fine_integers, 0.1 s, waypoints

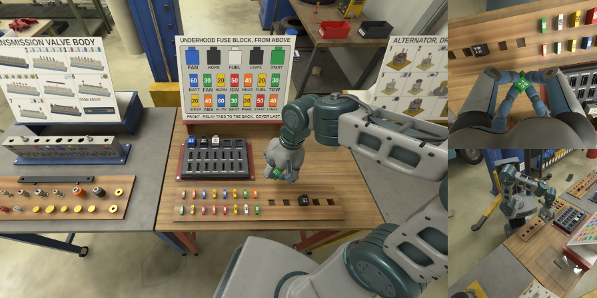R 359 194 116, -1 0 -100, 42 91 -1, 22, tips 0 -20 156, 20 0 156, 0 21 157, -21 0 157. Base. Head 29 54. Camera 4 198 677, 51 28 -81, 48 -88 0
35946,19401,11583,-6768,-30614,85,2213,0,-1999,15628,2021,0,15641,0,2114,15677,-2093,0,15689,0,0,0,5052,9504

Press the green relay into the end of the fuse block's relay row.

37400,22382,11574,-4219,-31139,3,773,0,-693,14931,14,0,14517,0,-5,14528,10,0,14550,-17,1,0,5049,9503
